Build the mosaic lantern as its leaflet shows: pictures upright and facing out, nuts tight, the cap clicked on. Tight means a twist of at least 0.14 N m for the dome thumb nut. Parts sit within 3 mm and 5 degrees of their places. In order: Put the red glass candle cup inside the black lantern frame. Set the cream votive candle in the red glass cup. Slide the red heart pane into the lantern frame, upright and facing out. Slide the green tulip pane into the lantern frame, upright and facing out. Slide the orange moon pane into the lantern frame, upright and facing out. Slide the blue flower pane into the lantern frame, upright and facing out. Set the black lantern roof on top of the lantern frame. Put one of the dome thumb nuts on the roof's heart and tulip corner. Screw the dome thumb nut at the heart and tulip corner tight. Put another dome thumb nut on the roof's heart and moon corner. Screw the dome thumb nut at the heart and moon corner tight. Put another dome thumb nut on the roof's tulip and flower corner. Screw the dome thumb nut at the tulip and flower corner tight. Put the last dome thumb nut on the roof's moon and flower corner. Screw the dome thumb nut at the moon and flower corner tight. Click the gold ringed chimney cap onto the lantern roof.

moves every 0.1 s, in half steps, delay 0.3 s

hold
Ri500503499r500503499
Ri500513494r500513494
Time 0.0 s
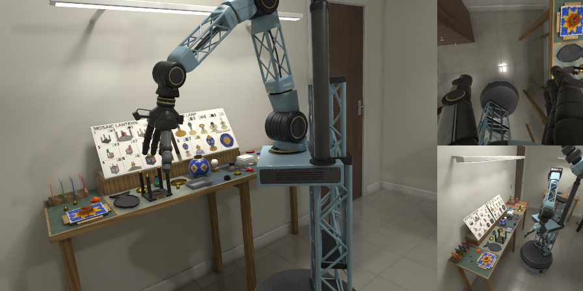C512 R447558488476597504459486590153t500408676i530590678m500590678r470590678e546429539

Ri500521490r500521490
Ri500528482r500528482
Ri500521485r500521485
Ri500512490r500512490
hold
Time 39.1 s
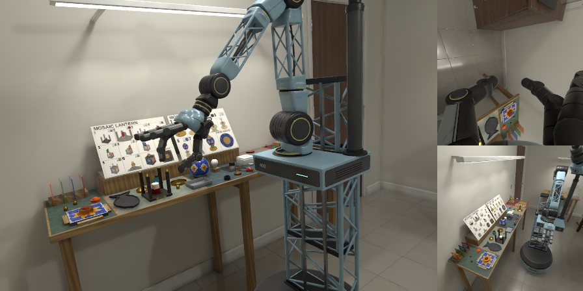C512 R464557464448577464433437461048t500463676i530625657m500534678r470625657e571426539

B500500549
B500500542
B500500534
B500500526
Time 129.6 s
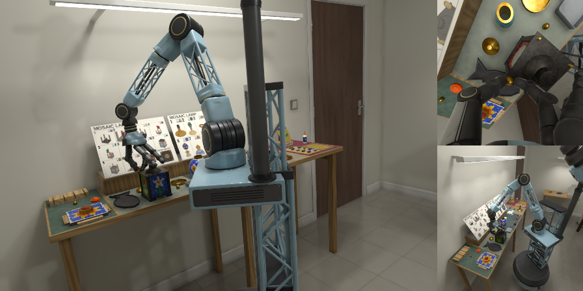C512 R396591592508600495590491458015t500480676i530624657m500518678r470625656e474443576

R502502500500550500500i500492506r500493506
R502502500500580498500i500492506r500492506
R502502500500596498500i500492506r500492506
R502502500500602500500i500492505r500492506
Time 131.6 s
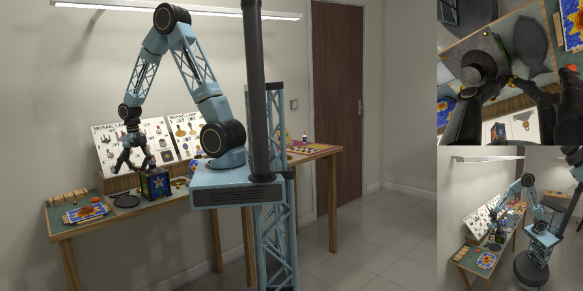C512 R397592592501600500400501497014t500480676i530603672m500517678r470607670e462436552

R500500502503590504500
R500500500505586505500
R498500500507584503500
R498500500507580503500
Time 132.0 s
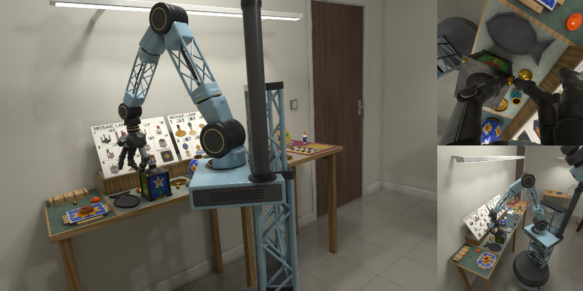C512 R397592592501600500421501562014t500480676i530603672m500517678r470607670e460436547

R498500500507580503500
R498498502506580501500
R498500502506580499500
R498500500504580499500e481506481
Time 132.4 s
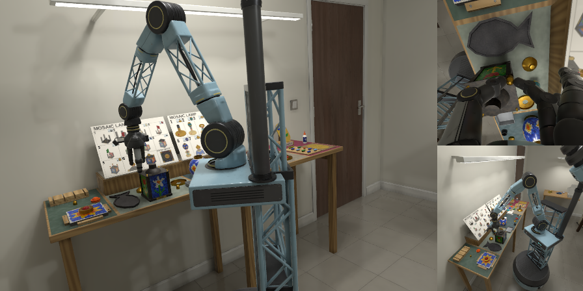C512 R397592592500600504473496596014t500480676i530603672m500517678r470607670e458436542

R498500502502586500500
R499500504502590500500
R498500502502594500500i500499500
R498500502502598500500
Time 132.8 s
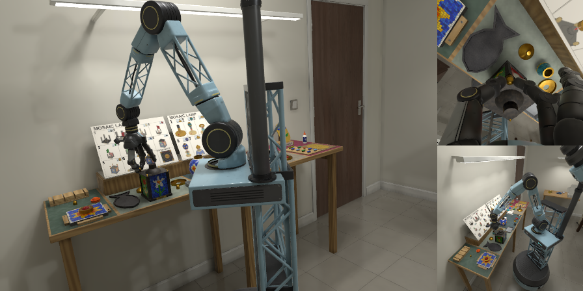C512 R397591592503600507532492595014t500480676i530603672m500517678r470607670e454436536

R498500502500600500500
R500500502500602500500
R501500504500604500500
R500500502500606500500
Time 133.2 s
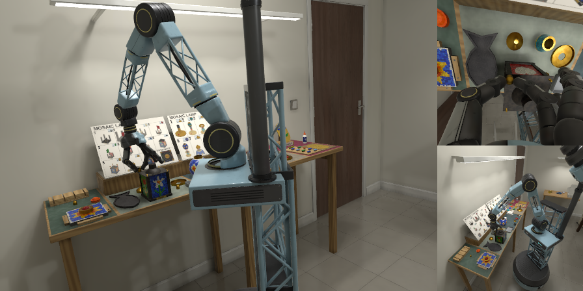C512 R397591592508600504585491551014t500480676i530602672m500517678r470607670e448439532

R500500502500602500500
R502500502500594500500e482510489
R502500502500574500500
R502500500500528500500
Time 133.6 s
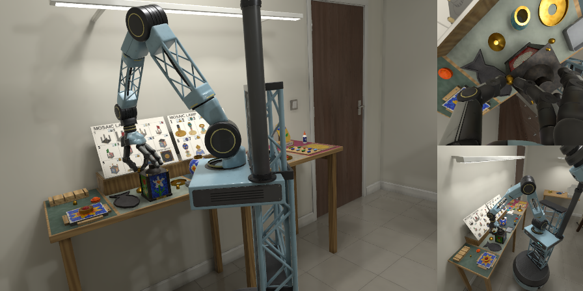C512 R396591592508600498597491477013t500480676i530602672m500517678r470607670e442441528

R502500500500480500500t500504499m500497499
R502496500500436500500t500501500m500499500
R502492500500406498500t500499500m500501500
R500490498500394498500
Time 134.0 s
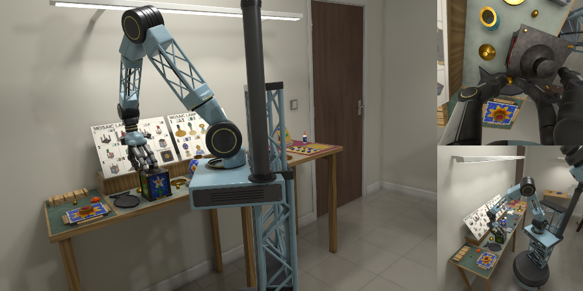C512 R396591592506600494574491433013t500480676i530602672m500517678r470607670e440443526

R500492498500392500500t500499500m500502500
R500494500500394500500t500499500m500502500
R500496500500398500500t500496500m500504500
R500500500500402500500i500504498m500503500r500503498
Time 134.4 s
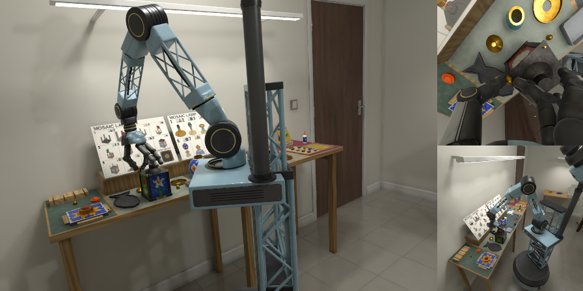C512 R397590592509600499599491488015t500479677i530602672m500517678r470607670e444441529

R500500500500404500500i500512493r500510493
R502500500500408500500t500499499i500517489r500512491
R500500500500414502500i500516489r500511491
R500500500498418502500i500511491r500509493
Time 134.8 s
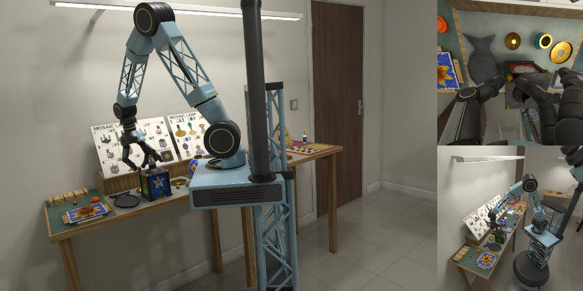C512 R397589592508600505579491561021t500477677i530603672m500520678r470608670e450438532

R502500500496420501500i500506495r500506495
R500500500496422501500i500504497
R500500500494424499500r500502498
R500500502494422499500r500501499
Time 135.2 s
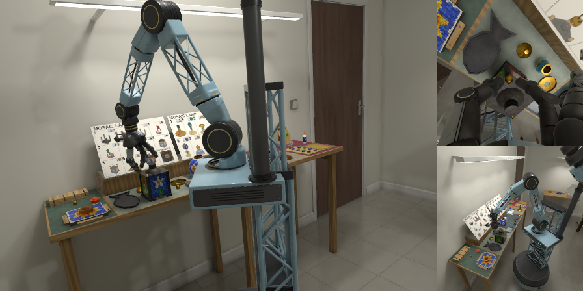C512 R397589592502600508524492597022t500476676i530621660m500521678r470620661e456436536

R498502502493422497500
R500500500493422497500i500501499
R498500500495418497500
R500502500495414497500e509504531
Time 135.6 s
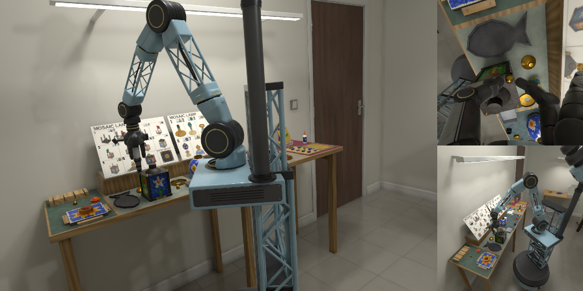C512 R397590592499600504465496594022t500476676i530624658m500521678r470624657e460435541

R500502500497410496500i500502498
R500500500500408498500
R500498498500408500500
R500500498500412500500
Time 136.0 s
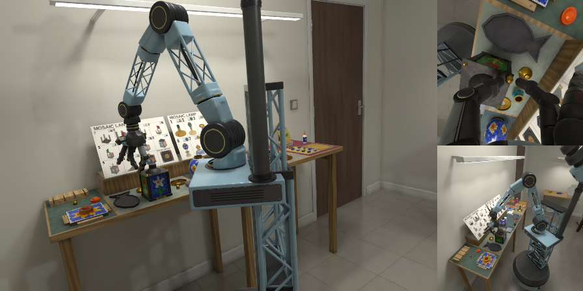C512 R396590592501600500417501556022t500476676i530623658m500521678r470625657e461436547

R500500500498414502500
R500500500497416505500i500503497
R502498500497418507500
R502498500497420507500
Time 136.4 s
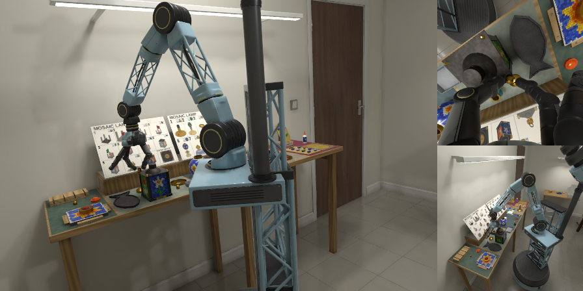C512 R396590592501600500401501490022t500476676i530623659m500521678r470625657e463436551

R502500500497422505500
R502500502494422503500
R500500502494420503500
R500500502494416503500
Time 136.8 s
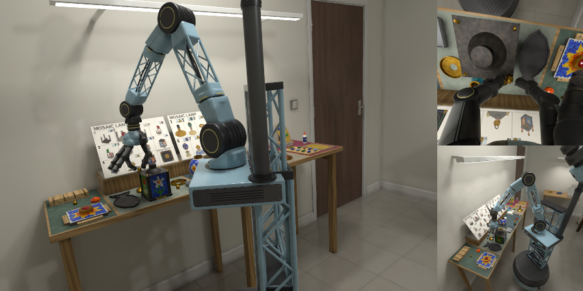C512 R396590592498600497425497434022t500476676i530623659m500521678r470625657e468436555

R500500500496412501500
R500500500498408500500
R500500500498402500500e508510535
R500500500500400500500
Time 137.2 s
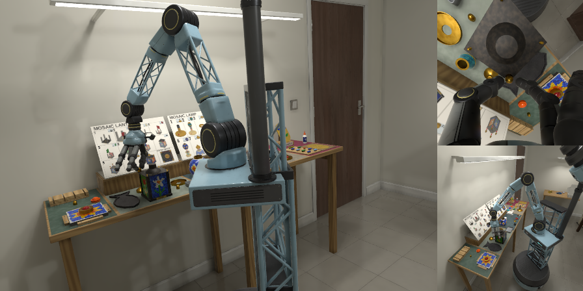C512 R397590592499600492477492403022t500476676i530622659m500521678r470625657e470437561

R500504500500398500500
R500508498500400500500t500502500i500502498m500498500
R500510500500416500500t500505500m500495500e505514534
R500510500500440500500e513516541
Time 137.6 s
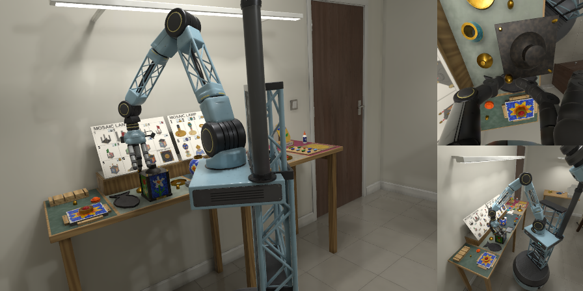C512 R397589592504600492548491413022t500476676i530622659m500521678r470625657e471439568

R500506500500470500500t500505500m500495500e511512529
Rt500499500m500495500
Rt500502499m500497499r500499501
Rt500504498i500499501m500494497r500493506
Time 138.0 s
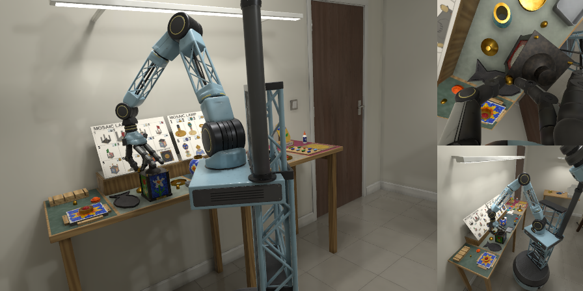C512 R397591592508600495590491458016t500479676i530621660m500518678r470625657e473442575

R500502500500508500500i500496503
R500500500500538500500t500506499i500494505m500494498r500493506
R502500500500568500500i500494504r500492506
R502500498500590500500t500505499i500494505r500492506
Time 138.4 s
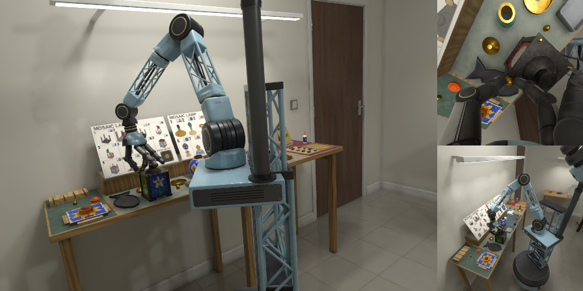C512 R397591592508600496592491461015t500479676i530621660m500516678r470623658e474443577

R500500500500600500500r500493505
R500500500500602500500i500494504r500494504
R500500500500600500500i500498501
R502500500500598500500
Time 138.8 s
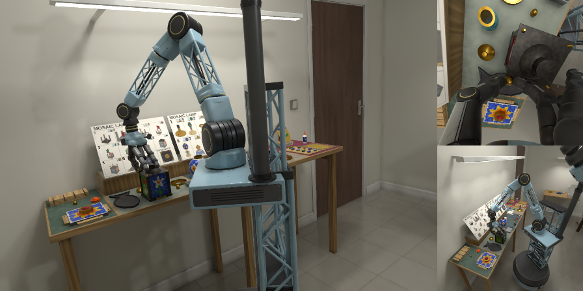C512 R397591592506600493566491425014t500479676i530614666m500516678r470614666e473441573

R500502498502592500500i500498501r500497502
R500502498504588497500i500496502r500497502
R500502498506584497500
R500502498506580497500i500496502
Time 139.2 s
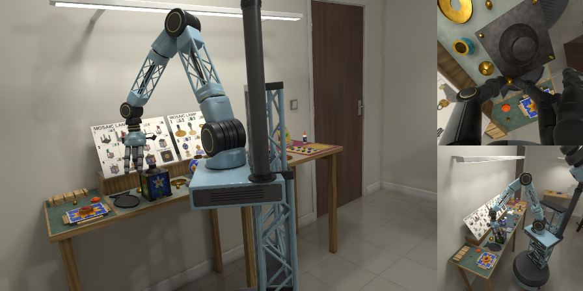C512 R397591592500600491496491400014t500479676i530610668m500516678r470608670e471439566

R500502500506578497500i500496502
R498502500503578495500
R498502500503580493500
R498502500503582493500
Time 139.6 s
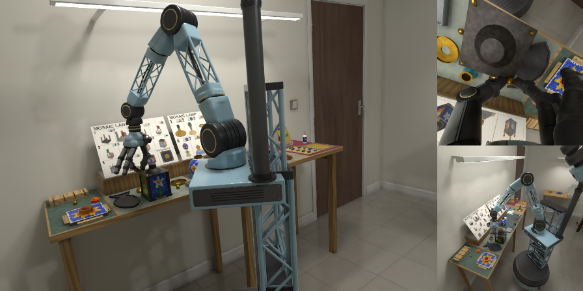C512 R397591592497600496437495423014t500479676i530606671m500516678r470606671e468437559

R498502500501584496500
R500502502499586496500
R500502502500588498500
R500502500500590500500
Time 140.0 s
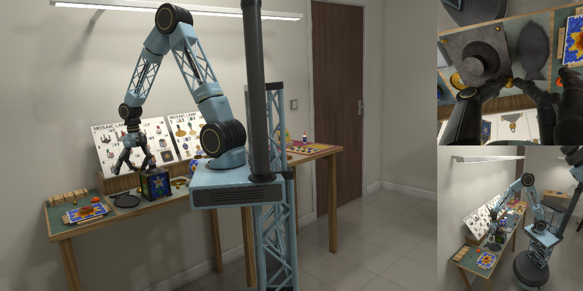C512 R396592592500600499404500473013t500479676i530603672m500516678r470605672e464436553

R500502500502590502500
R500502502503588504500
R502500500505586503500
R502500500505584503500
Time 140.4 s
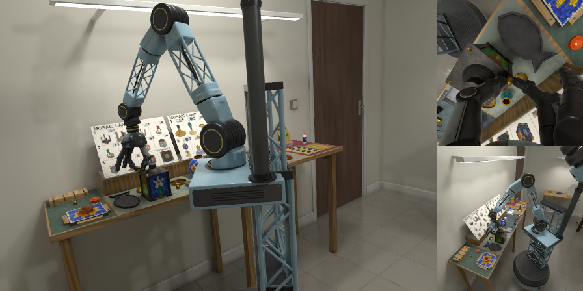C512 R396592592501600499408502538014t500479676i530603672m500516678r470605672e461437549

R500500500507580503500
R500500500507578503500
R500500500506578501500
R500500500506578501500
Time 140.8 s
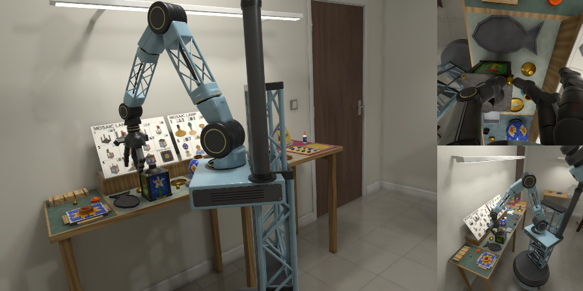C512 R397592592499600502450498587014t500479676i530603672m500516678r470605672e459436544

R500500500504580499500
R500500500504582499500e479506483
R498500500502584500500
R498500500500588500500
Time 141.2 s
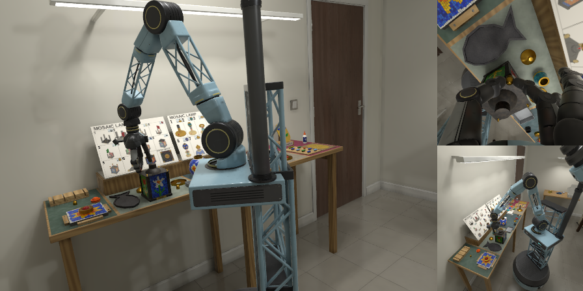C512 R397591592501600507507493600013t500479676i530603672m500516678r470605672e456436538

R498500502500594498500
R500500502500598498500
R500500500500600500500
R500500500500602500500
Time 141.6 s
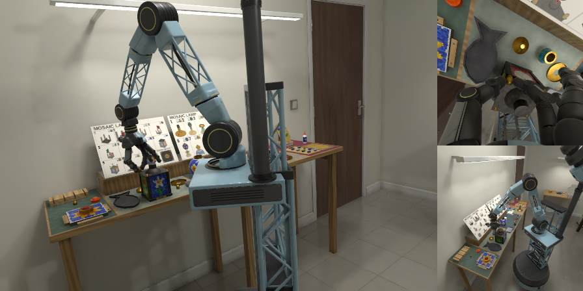C512 R397591592505600506565492575013t500480676i530603672m500516678r470605672e451437534

R500502500500604500500
R500500500500604500500
R500500500500598500500
R500502500500588498500
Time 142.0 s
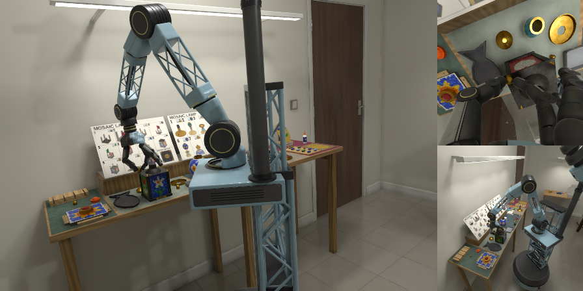C512 R397591592509600500599491510013t500480676i530603672m500516678r470605672e445440530

R500500500500560500500
R500500500500514500500
R500500500500466500500t500502499m500497499
R500496500500424500500t500501500m500499500
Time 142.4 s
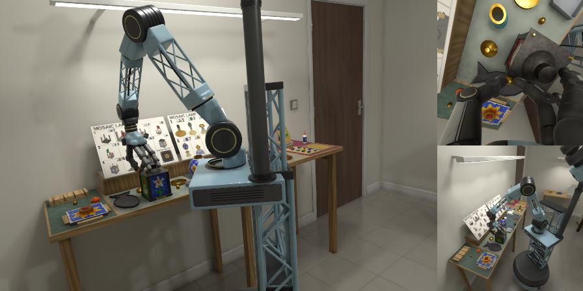C512 R397591592507600495580491440013t500480676i530603672m500516678r470605672e440443526

R502492500500400500500t500499500m500501500
R502490500500392500500e534484523
R500492500500394500500t500498500m500502500e536484521
R500496500500396500500t500498500e531486517
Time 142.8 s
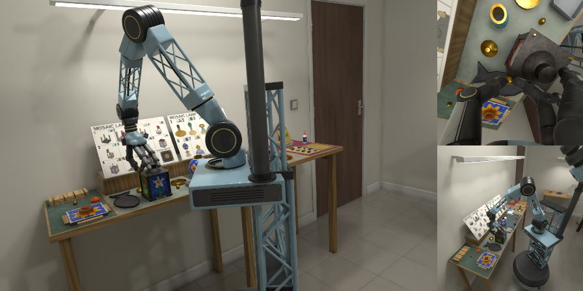C512 R397591592508600496589491456013t500480676i530603672m500516678r470605672e441442527

R500498500502398500500t500497500i500509495m500505500r500508495
R500500500502402500500i500514491m500504500r500513491
R502500500500406500500i500515490r500513491
R500500500500412500500i500513490r500509493
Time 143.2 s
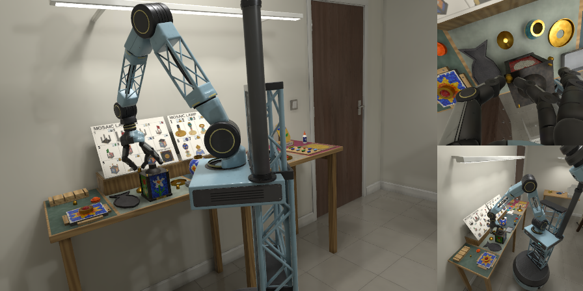C512 R397589592508600502594491534016t500479676i530603672m500518678r470605672e448439531

R500498500498416500500i500509493r500508493
R502500500498418500500i500506495
R500502500496420501500
R500500500494422501500i500502498r500503498
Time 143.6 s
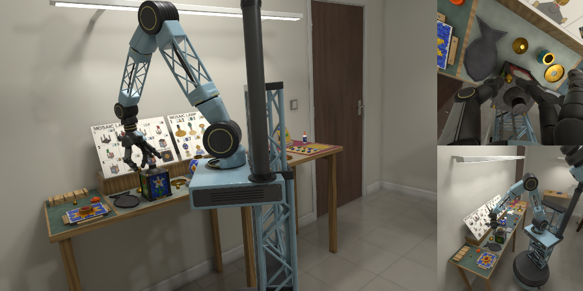C512 R397589593505600507549491587022t500476676i530618662m500521678r470618663e454436534

R500500502494424501500
R500500502494424499500
R498502500493422497500
R498502500493420497500r500501499
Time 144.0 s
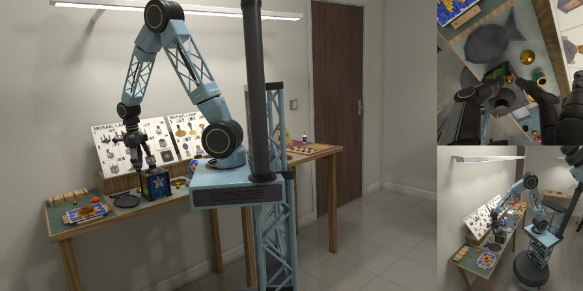C512 R397590592500600506489494599022t500476676i530624658m500521678r470624657e458435539

R500502500495416497500
R500500500497412496500
R500500498497410496500r500502498
R500500500500410498500e512502524
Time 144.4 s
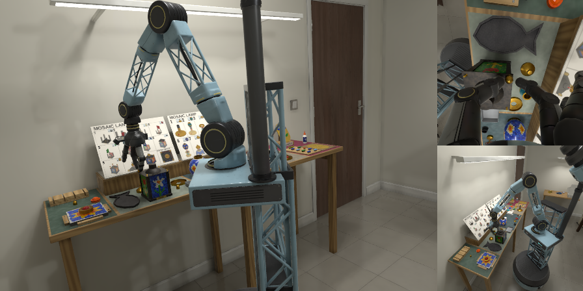C512 R396590592500600501436499576022t500476676i530625657m500521678r470623658e460436544

R500500500500410500500
R500498500500412502500
R500498498499414504500
R502500500499416504500
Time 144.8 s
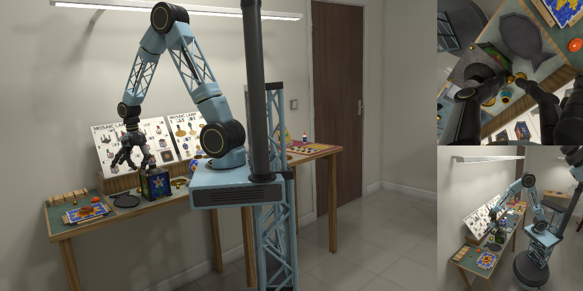C512 R396590592502600499402502519022t500476676i530625657m500521678r470623659e462436549

R502500502497418505500r500503497
R502500500495420505500
R502498500495422505500
R502498500495422505500
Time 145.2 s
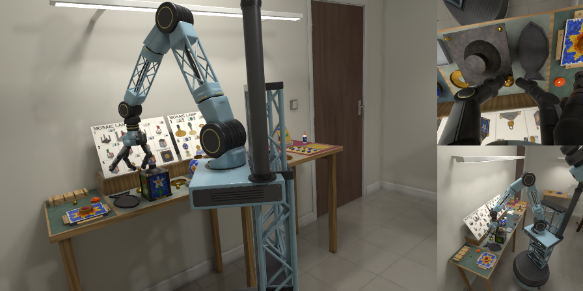C512 R396590592499600499411499455022t500476676i530625657m500521678r470623659e466436553

R500500500494420503500
R500500502496414501500
R500500502496410501500
R500500500498406500500
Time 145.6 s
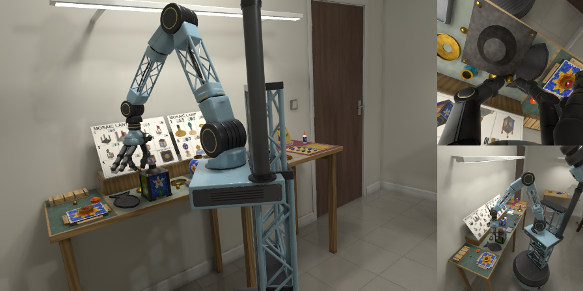C512 R397589592498600494452494412022t500476676i530625657m500521678r470622659e469436558

R500502498498402500500
R498502498500398500500
R498504500500396500500
R500508500500404500500t500503500m500497500r500502498e505514534
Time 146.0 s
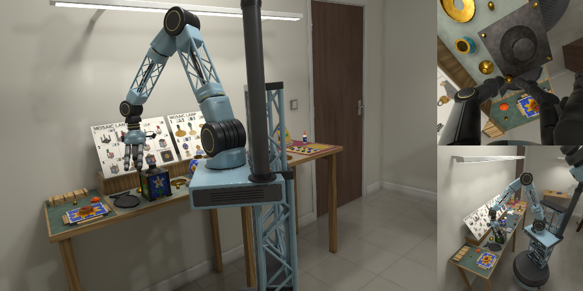C512 R397589592502600491518491402022t500476676i530625657m500521678r470622659e471438565

R500510500500424500500t500505500m500495500e510516539
R502508500500450500500t500505500m500495500e514516538
R502504500500478500500t500505500m500495500r500503497e510508523
Rt500499500m500495500
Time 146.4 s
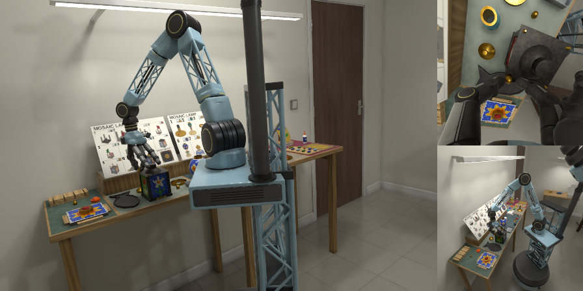C512 R397590592507600494580491441022t500477676i530625657m500521678r470622659e472441572

Rt500502499m500498499
Rt500505498i500497503m500494497r500502498
R500502498500518500500t500506498i500493506m500494497r500498502
R500502498500548500500t500506498i500493506r500495504
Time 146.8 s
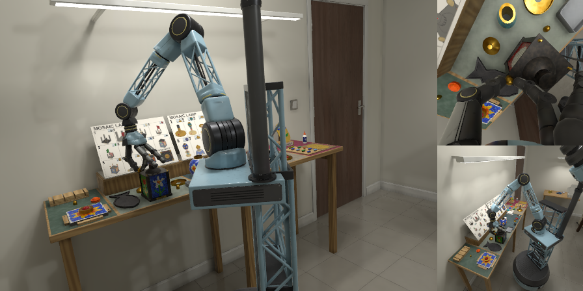C512 R397591592508600496592491462014t500479676i530625657m500517679r470621660e474443577

R502502500500576500500i500492506r500495504
R502502500500594500500i500492506r500495504
R500502500500602500500i500492506r500495503
R500502500500602500500i500492505
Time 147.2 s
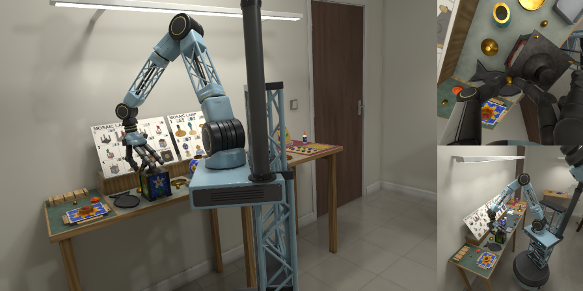C512 R397591592507600495584491447013t500480676i530620661m500516678r470619662e473442576

R500502500500600500500i500492505
R502500500500596500500i500494504r500495503
R502502498502592500500i500495503r500493504
R500502498504588497500
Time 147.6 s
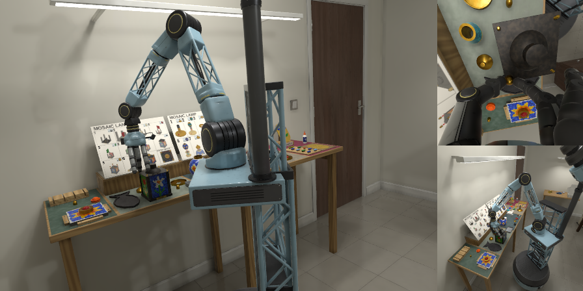C512 R397591592502600491528491404013t500480676i530611668m500516678r470612667e471440570

R500502498506582497500r500495503
R498502498506580497500
R500502498505580495500
R498502500503580495500
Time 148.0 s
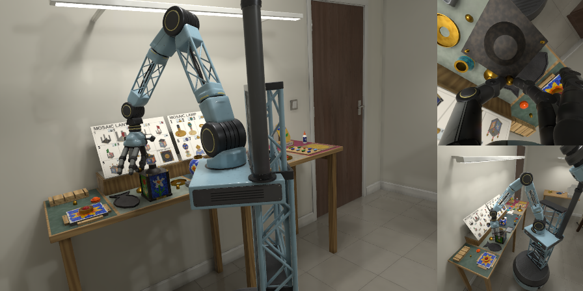C512 R397591592498600493459493409013t500480676i530604672m500516678r470606671e470438562

R498502500503580493500
R498502500503582493500
R498504500501586496500
R500502502500588498500
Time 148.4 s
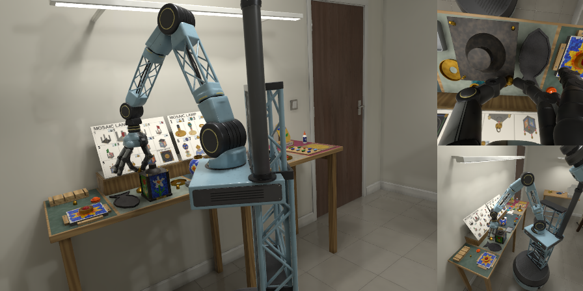C512 R396592592499600498414498449013t500480676i530603672m500516677r470603672e466436556

R500502502500588500500
R500502502500590500500
R500502500502590502500
R500502500503586504500
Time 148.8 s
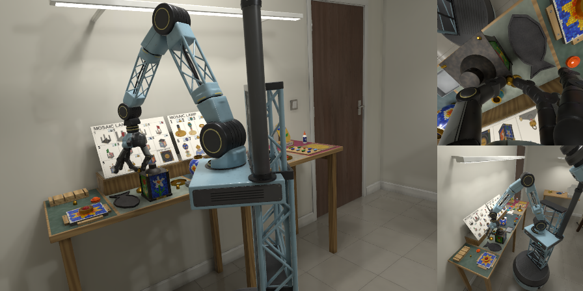C512 R396592592501600499401501511013t500480676i530603672m500516677r470603672e462437551

R502500500505584503500
R500500500505582503500
R500500500507580503500
R500500500507580503500
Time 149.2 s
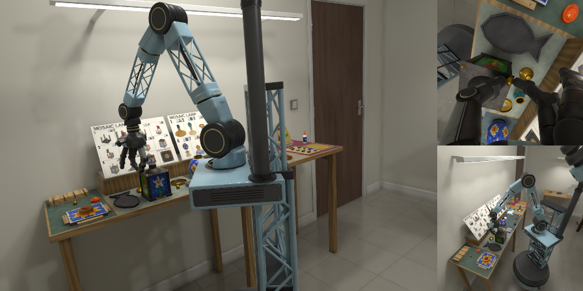C512 R396592592500600500429500570013t500480676i530603672m500516677r470603672e460436547

R500500500506578501500
R500500500506578499500
R500500500504580499500
R498500500504584499500e479506481
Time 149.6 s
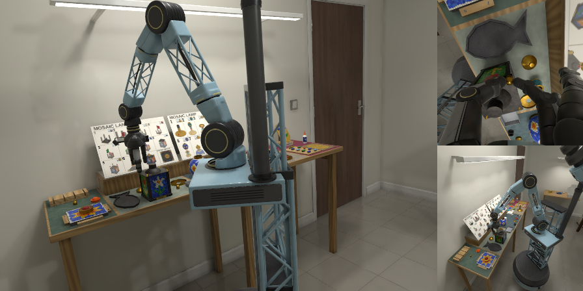C512 R397592592499600505482495598013t500480676i530603672m500516678r470603672e458436541

R498500502502588500500
R500500502500592500500
R500500500500596500500
R500500500500600498500
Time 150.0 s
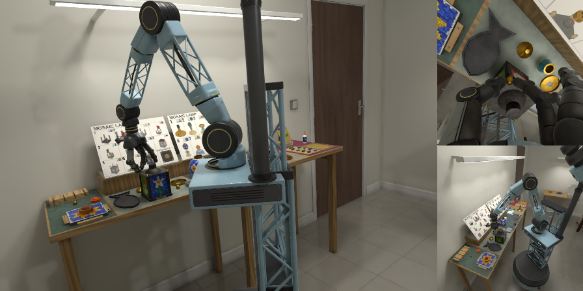C512 R397591592504600507542492590013t500480676i530603672m500516678r470603672e453437536

R500500500500602498500
R500500500500602500500
R500500502500604500500
R500500502500604500500
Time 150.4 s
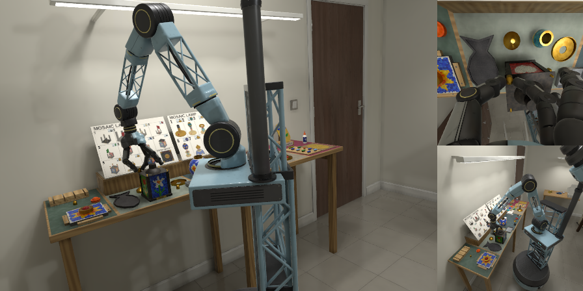C512 R397591592508600503591491540013t500480676i530603672m500516678r470603672e447439532

R500500500500596500500
R500500500500582500500
hold
R500500500498496500500t500504499m500495499
